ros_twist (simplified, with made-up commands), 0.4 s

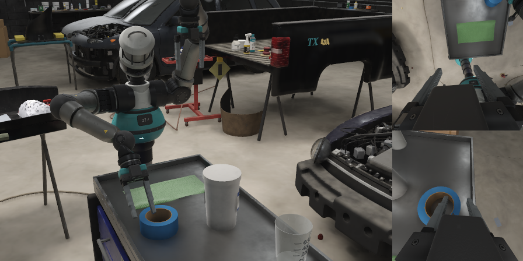R 636 -207 1188, 69 -1 -72, -1 -100 0, 46. L 324 99 1531, 0 0 -100, 0 -100 0, 80. Camera 1620 -517 1828, -84 41 -36, 44 90 -1

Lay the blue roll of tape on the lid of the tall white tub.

right_twist: {linear: {x: -0.001, y: -0.001, z: -0.088}, angular: {x: 0.00, y: 0.00, z: 0.00}}
right_gripper: {position: 0.046}
left_twist: {linear: {x: 0.000, y: 0.000, z: 0.000}, angular: {x: 0.00, y: 0.00, z: 0.00}}
left_gripper: {position: 0.080}
